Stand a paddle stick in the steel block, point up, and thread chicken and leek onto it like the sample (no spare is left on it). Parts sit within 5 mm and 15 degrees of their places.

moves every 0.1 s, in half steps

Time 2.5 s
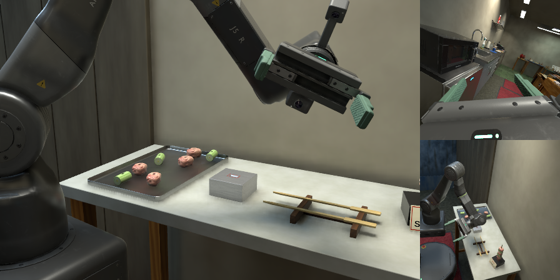C517 R531522358480507402410459516110e487449406

R499502501
R501496510506504494500
R507488524516512484500
R510484535521518479500
R513484538524520479500
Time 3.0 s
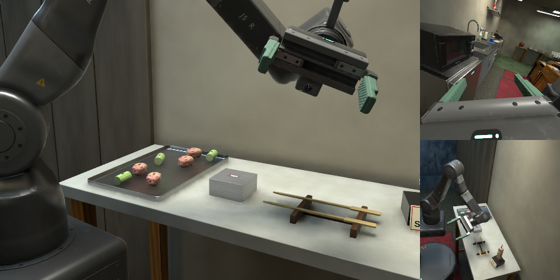C517 R532520362474518405408466519110e484448407

R514484540526518477500
R514486542524518476500
R515490544523520477500
R515492544524520479500
R517494545523518477500
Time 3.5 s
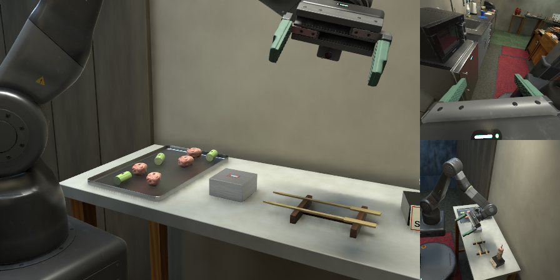C517 R537516375464547420407481531110e480446408

R515496547523518477500
R518500547526518477500
R518502547526518477500
R520506548523520477500
R521508550523520477500
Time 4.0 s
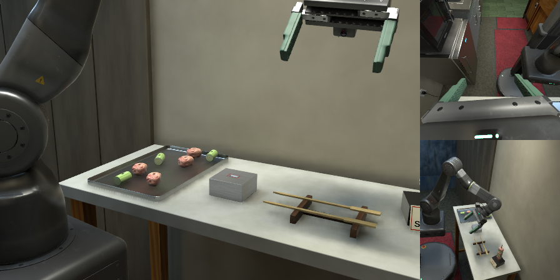C517 R543516388464570439411493544110e479445408

R521510550526518477500
R520510548526518477500
R520510548523520477500
R522510548523520477500
R521510550526518477500
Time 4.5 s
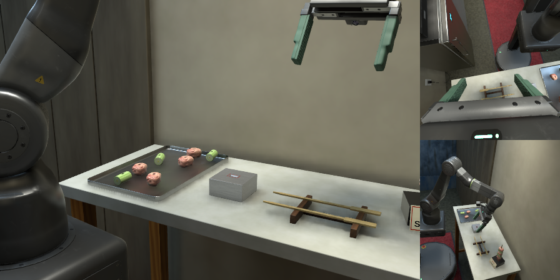C517 R549519401472588462419499558110e478445408

R522510548526518477500
R521510550524518476500
R524510550524518476500
R521508547521518479500
R518506538520516483500
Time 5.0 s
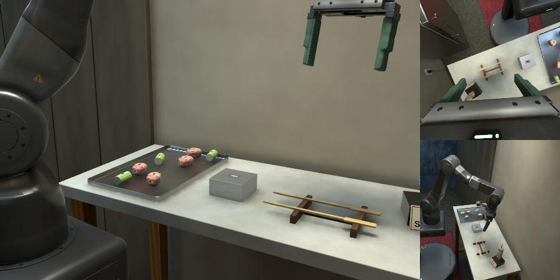C517 R555521414486598485430501571110e475443407

R513504530517512486500
R508504520511508489500
R506504511506504494500
hold
hold
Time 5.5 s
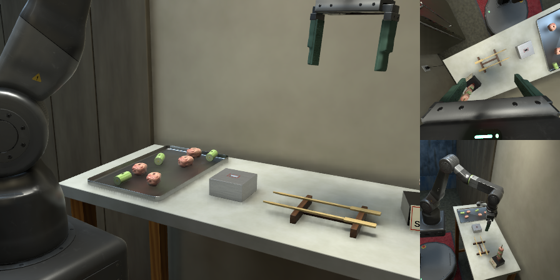C517 R557521417492599493433500575110e473442406

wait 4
R497502500
hold
R497502500
R497502500
hold
R497502500500500500491
R499514501500508494500
R499530504501520487483
R499542504501528482500
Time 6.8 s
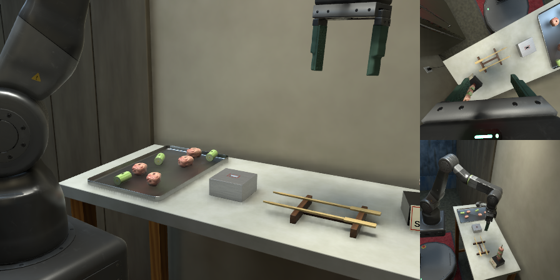C517 R557524418496600494439502579093e472442406

R499546504503530480491
R500544506503530480500
R500544506503530480491
R500546506501530479500
R499546504501530479492
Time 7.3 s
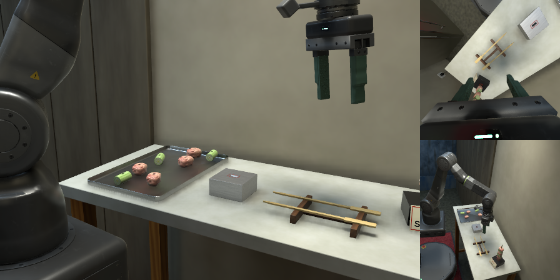C517 R557536419512599494464510593075e468440406

R499544504503530480500
R499544504503530480491
R500544503503530480500
R499544501503530480492
R499544501503530480500
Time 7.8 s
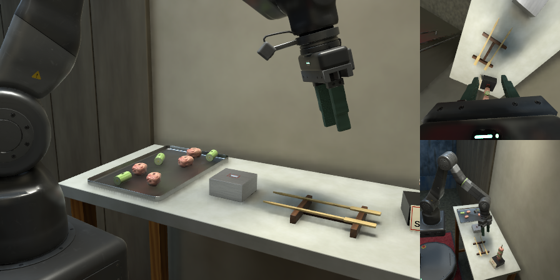C517 R557548420528596491493511599050e467440408

R499542501501528482494
R499540501501526482500
R497538503503526483493
R497534503501524484500
R499532501501522484494
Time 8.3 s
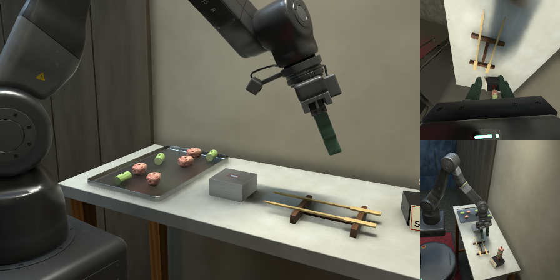C517 R557558421540590484519509598037e471442412

R499532501503522486500
R499530501501522487495
R499530501501520487500
R497530500503520486494
R499528499501518487500
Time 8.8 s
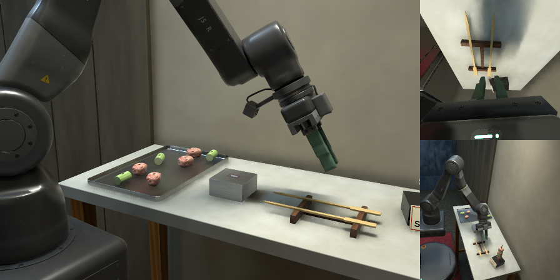C517 R557565421547585477538504592020e476446416

R499524499501516490500
R497520500503514492500
R497514500501510493500
R500508500
R500504500
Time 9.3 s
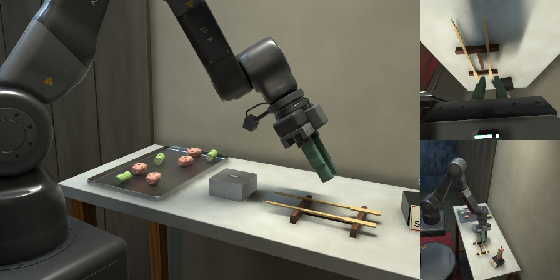C517 R557570421550582472548500588020e480448418

hold
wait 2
R507524496500502500494
R514546492
R517556492
R513550493
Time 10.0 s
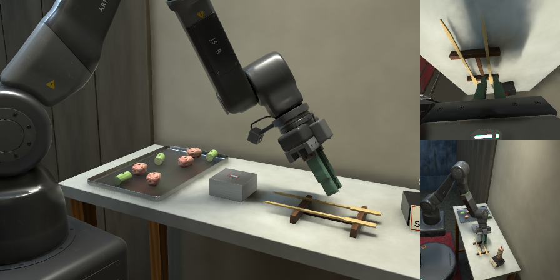C517 R559577420550582472549501587014e487453419

R507542496
R501532499
R499518499
hold
hold
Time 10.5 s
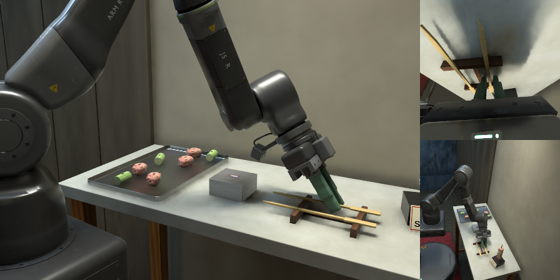C517 R560584420550582472549500587014e492457420

R497502500501500499486
hold
R499502499500500500500
hold
hold
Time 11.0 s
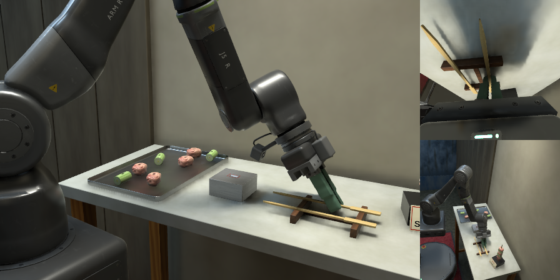C517 R560584419550582472548500587004e492457420

hold
hold
hold
R493476504507506501500
R486452506516512504500
R476452510524516507500
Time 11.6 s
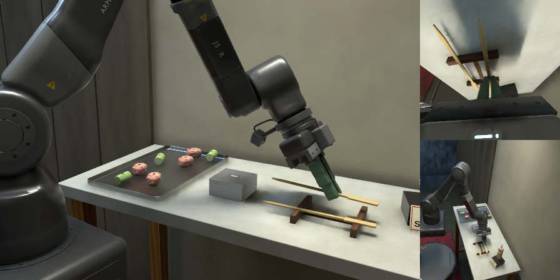C517 R559577420547585476553494584004e487453419

R472470514528520509500
R467480518530522507500
R465484518530522507500
R463484517530522510500
R463484517530524510500
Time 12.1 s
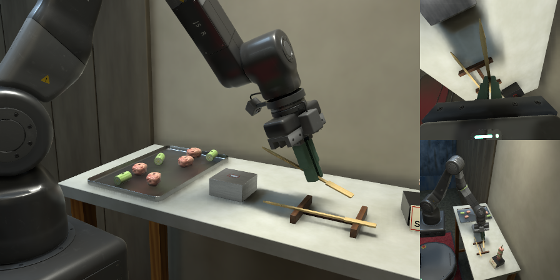C517 R550571425537593493570478568004e476446416

R463484520530524510500
R463484520530522510500
R463482520531522509500
R465482518531522509500
R465482518531522509500
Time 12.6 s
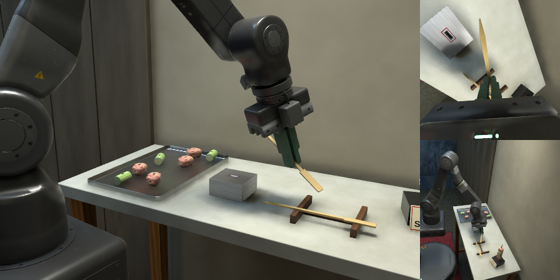C517 R541566430531595510583468547004e467441411

R466482520530524510500
R465482518530524510500
R466482520531522509500
R466482520531522509500
R465482521531522511500
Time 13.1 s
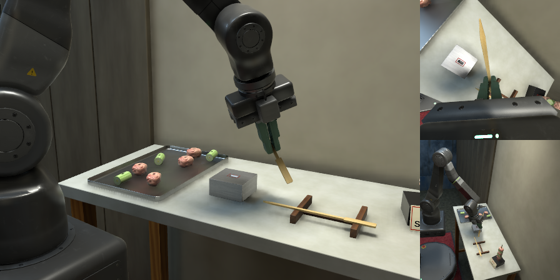C517 R531561435527591532593466516004e458437405

R463482520531522511500
R463484520531522509500
R466488520531522509500
R466492520531522509500
R465492521531522509500
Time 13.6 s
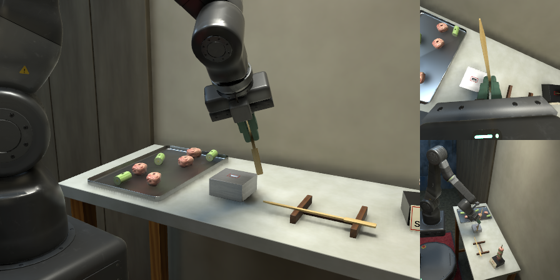C517 R522556441529581551596474487004e451435400

R462494521531522509500
R463498520531522509500
R463502520530520510500
R465504518530520510500
R465506518531522509500
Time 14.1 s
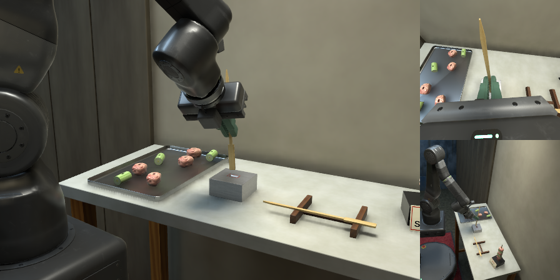C517 R512556446535567565592488463004e449434397

R469506517528520509500
R476506513524516507500
R482506510518512504500
R487506507511508503500
hold
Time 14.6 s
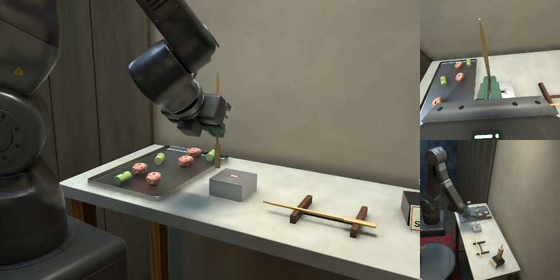C517 R507556449540558571587500451004e454435397

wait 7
R499504501
hold
R500504500
R500504500
R504504499
R524506487501500499500
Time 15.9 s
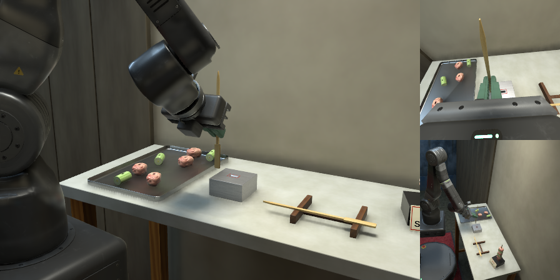C517 R507557449540558571587500451004e454435397

R544508479
R541514479
R527518487500502500500
R511522494
R503524500
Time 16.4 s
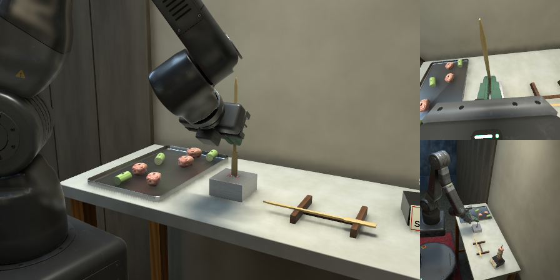C517 R516560445541557571587500450004e464438396

R499534501
R500542500
R500534500
R500522500
R500512500
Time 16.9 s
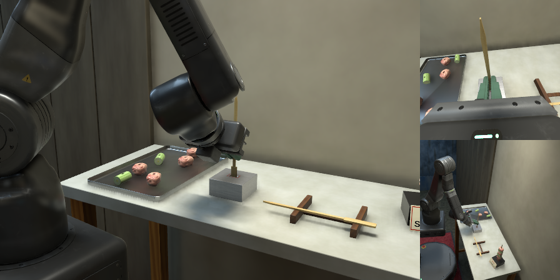C517 R516567445541557571587500450004e475442397

hold
hold
R500510500499500501526
hold
hold
hold
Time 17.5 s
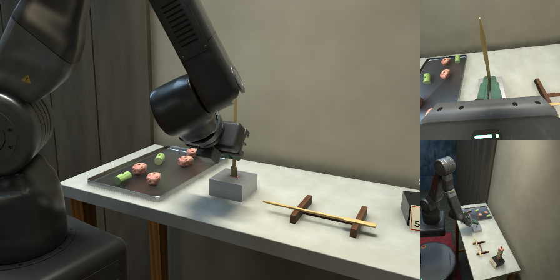C517 R516567445541556572587501450004e476442396

hold
hold
hold
hold
hold
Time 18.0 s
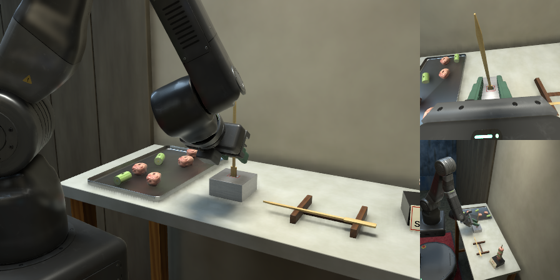C517 R516568445541557571587500450030e477443397

hold
hold
hold
hold
hold
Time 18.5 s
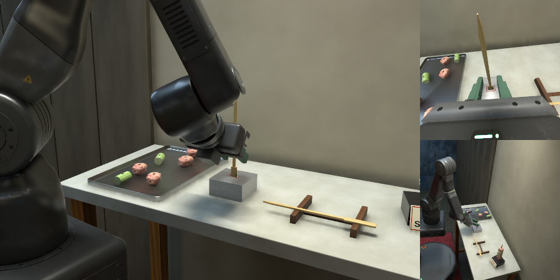C517 R516568445541557571587500450030e476443397

hold
hold
hold
hold
hold
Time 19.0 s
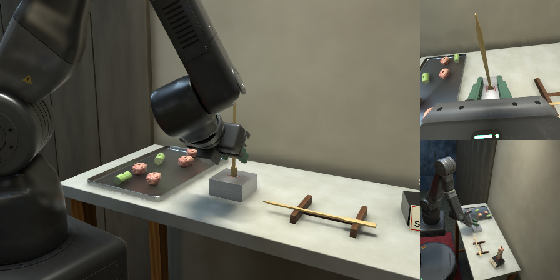C517 R516568445541557571587500450030e476443397

hold
hold
hold
R480486469499512501500
R461474449497524503503
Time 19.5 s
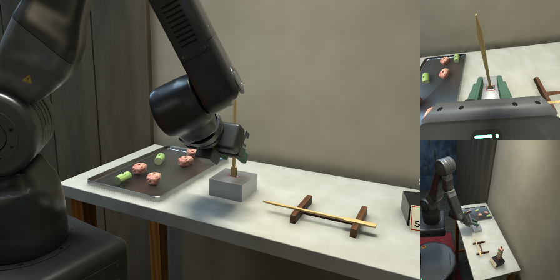C517 R515567443542558570585501448030e473441395

R449482491490520510500
R450504555484512518506
R453518592482510521500
R459522600482512518500
R463522602484516516500
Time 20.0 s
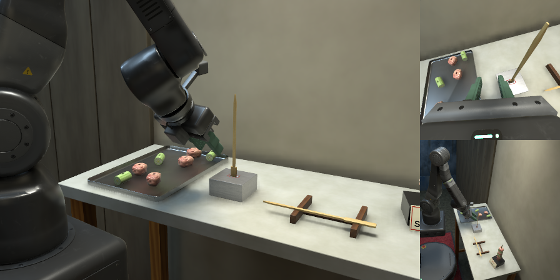C517 R503566452543570557577504437036e454436404

R464522600487520513505
R464522597489524508500
R464524597490528504500
R463524596493532501500
R466520590496536499505
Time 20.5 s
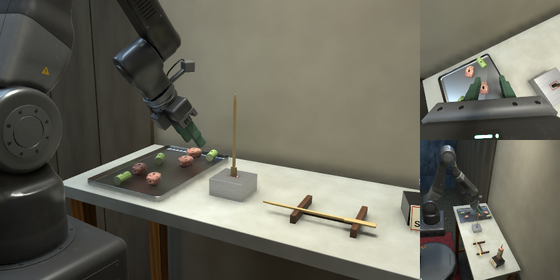C517 R494570481549579536559501419041e450439423

R473516575500534497500
R480512559501528496500
R487508538501520496500
R491504525501514499500
R496504513
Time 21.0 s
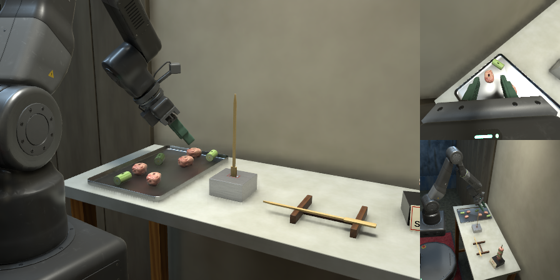C517 R489573496558578524538500408046e447445438

hold
hold
hold
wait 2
R500500497
hold
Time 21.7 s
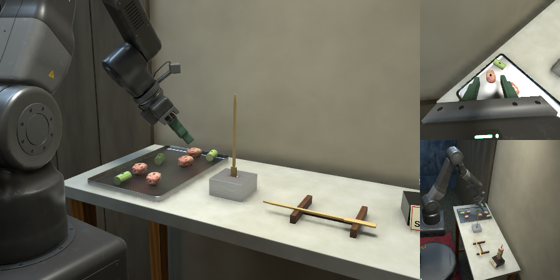C517 R489573496558578524537500407046e447445439

hold
hold
R520526506500492500497
R535548510500484500500
R530556507500486500500
R511544503
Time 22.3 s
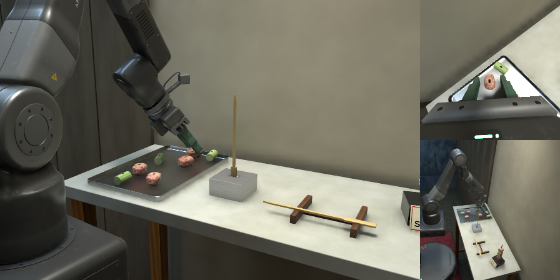C517 R493579497556578527544500410046e452449444

R501526501501498499497
R500510500
R500502497500500500497
hold
R499502499500500500497
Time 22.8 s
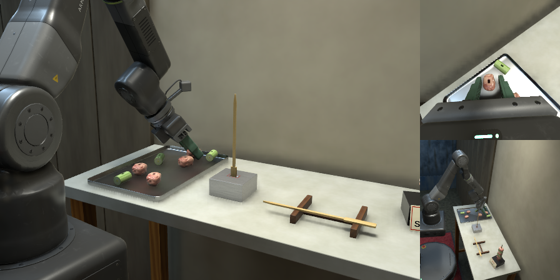C517 R494583498556578529545500411037e453451447

hold
R499502499500500500497
hold
R500502500500500500497
hold
